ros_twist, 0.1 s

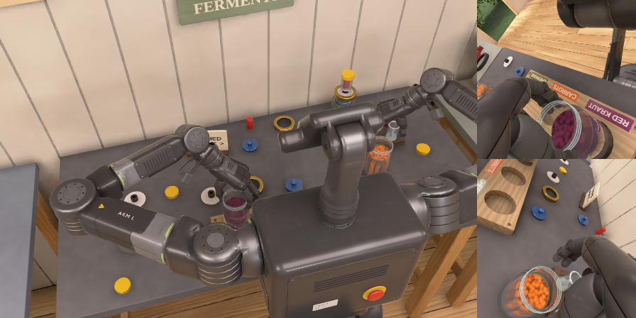R 401 -340 151, 0 1 -100, 27 96 1, 80, tips 15 -1 124, 24 94 125, 6 94 125, -10 41 66, -21 39 59. L 290 136 155, 0 0 -100, 50 87 0, 59, tips 16 -9 125, 24 -83 125, 7 -83 125, -10 -43 56, -22 -42 51. Base. Camera -426 250 1134, 65 -12 -75, -23 -97 -5

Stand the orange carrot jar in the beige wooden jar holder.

right_twist: {linear: {x: 0.000, y: 0.000, z: 0.000}, angular: {x: 0.00, y: 0.00, z: 0.00}}
right_gripper: {position: 0.080}
right_thumb: {thumb_x: 0.000, thumb_y: 0.000, thumb_z: 0.000}
right_index: {index_x: 0.000, index_y: 0.000, index_z: 0.000}
right_middle: {middle_x: 0.000, middle_y: 0.000, middle_z: 0.000}
right_ring: {ring_x: 0.000, ring_y: 0.000, ring_z: 0.000}
right_little: {little_x: 0.000, little_y: 0.000, little_z: 0.000}
left_twist: {linear: {x: 0.000, y: 0.000, z: 0.000}, angular: {x: 0.00, y: 0.00, z: 0.00}}
left_gripper: {position: 0.044}
left_thumb: {thumb_x: 0.000, thumb_y: 0.000, thumb_z: 0.000}
left_index: {index_x: 0.000, index_y: 0.000, index_z: 0.000}
left_middle: {middle_x: 0.000, middle_y: 0.000, middle_z: 0.000}
left_ring: {ring_x: 0.000, ring_y: 0.000, ring_z: 0.000}
left_little: {little_x: 0.000, little_y: 0.000, little_z: 0.000}
cmd_vel: {linear: {x: 0.000, y: 0.000}, angular: {z: 0.00}}
